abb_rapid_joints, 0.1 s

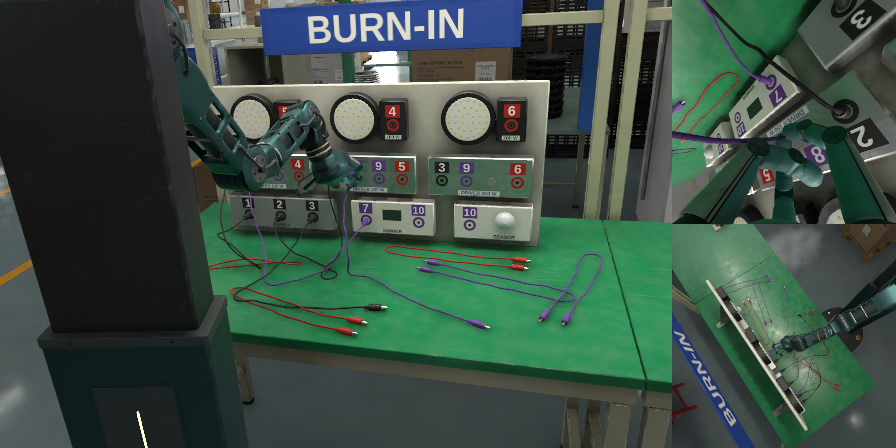R joints 21 31 74 -19 -98 -14, 605 -267 181, 63 -39 -67, 75 8 66, 13, tips 0 30 106, 6 4 146, -6 4 146. Torso joints 784. Base. Camera -819 -361 676, 92 9 -39, 7 -100 -7
MoveAbsJ [21.5,31.2,74.4,-19.3,-97.5,-13.7], vmax, fine, tool0;
g_MoveTo 12.9;
Set_thumb [0.0,29.9,105.9];
Set_index [6.2,3.6,146.1];
Set_middle [-6.2,3.6,146.0];
Set_torso [784.2];
Set_base [0.0,0.0,0.0];

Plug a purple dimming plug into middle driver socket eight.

MoveAbsJ [21.2,34.2,68.9,-19.1,-94.7,-12.5], vmax, fine, tool0;
g_MoveTo 22.1;
Set_thumb [0.0,29.8,106.0];
Set_index [-12.4,-7.2,131.7];
Set_middle [12.8,-7.4,131.1];
Set_base [0.2,0.0,0.0];
